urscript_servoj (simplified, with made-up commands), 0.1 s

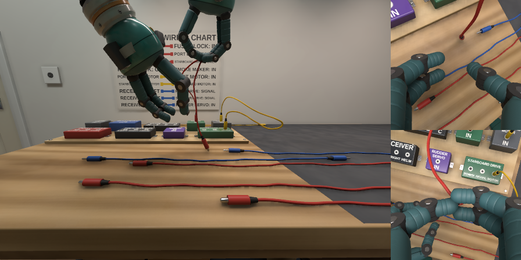R joints 132 53 -74 103 93 -84 156, 525 -15 215, 40 15 -91, 28 -96 -3, 0, tips 0 -6 129, 12 3 130, -12 4 131. L joints 106 70 -65 132 -101 63 -29, 456 42 106, 35 -45 -82, -55 -81 21, 26, tips 0 22 145, 12 -21 146, -12 -21 147. Torso joints 395. Base. Head 0 13. Camera 190 0 124, 98 0 -22, 0 -100 0
right: servoj([2.3079, 0.9327, -1.2892, 1.8055, 1.6153, -1.4664, 2.7163])
right: rq_move(255)
right: set_thumb([0.000, -0.006, 0.129])
right: set_index([0.012, 0.003, 0.130])
right: set_middle([-0.012, 0.004, 0.131])
left: servoj([1.8495, 1.2170, -1.1321, 2.2974, -1.7648, 1.1061, -0.5046])
left: rq_move(203)
left: set_thumb([0.000, 0.022, 0.145])
left: set_index([0.012, -0.021, 0.146])
left: set_middle([-0.012, -0.021, 0.147])
set_torso([0.395])
set_base([0.000, 0.000, 0.0000])
set_head([0.0003, 0.2189])

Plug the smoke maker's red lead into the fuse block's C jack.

right: servoj([2.3077, 0.9337, -1.2890, 1.8072, 1.6151, -1.4658, 2.7172])
right: set_thumb([0.000, -0.003, 0.126])
right: set_index([0.012, 0.001, 0.129])
right: set_middle([-0.012, 0.000, 0.129])
left: servoj([1.8268, 1.1918, -1.1470, 2.2991, -1.8191, 1.0941, -0.4799])
set_base([0.000, 0.000, 0.0001])
